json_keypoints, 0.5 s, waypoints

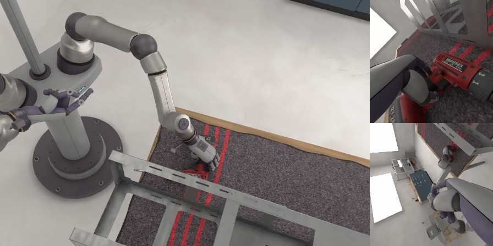R 431 -84 555, -36 86 36, 45 49 -74, 0, tips 36 86 104, 29 124 133, 6 28 83, -11 24 77. L 749 210 23, 5 5 -100, -96 -26 -6, 35, tips 17 -24 137, 25 -79 136, 6 -71 138, -14 -72 134. Camera 1069 -342 1399, -32 40 -86, 72 69 6
{"right": {"points": [473.7, -187.9, 511.7, 426.4, -89.4, 562.2, 435.3, -79.5, 547.3], "thumb": [35.6, 86.0, 103.5], "index": [29.4, 124.1, 133.0], "middle": [5.5, 27.7, 83.3], "ring": [-10.5, 24.3, 77.2]}, "left": {"points": [742.9, 204.2, 142.8, 723.0, 202.6, 21.4, 775.8, 217.0, 24.9], "thumb": [16.7, -23.7, 137.0], "index": [25.0, -78.8, 136.2], "middle": [5.5, -71.3, 138.0], "ring": [-13.7, -71.9, 133.7]}}

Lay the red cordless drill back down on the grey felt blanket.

{"right": {"points": [473.8, -187.8, 512.1, 426.4, -89.2, 562.3, 435.3, -79.3, 547.4], "thumb": [35.5, 86.0, 103.5], "index": [29.3, 123.4, 133.0], "middle": [5.5, 28.0, 83.1], "ring": [-10.6, 24.3, 77.0]}, "left": {"points": [727.3, 205.9, 144.0, 711.3, 205.7, 19.4, 782.5, 222.5, 32.5], "thumb": [16.3, -11.5, 136.6], "index": [25.5, -86.1, 137.8], "middle": [5.5, -86.3, 137.5], "ring": [-15.1, -86.8, 133.8]}}
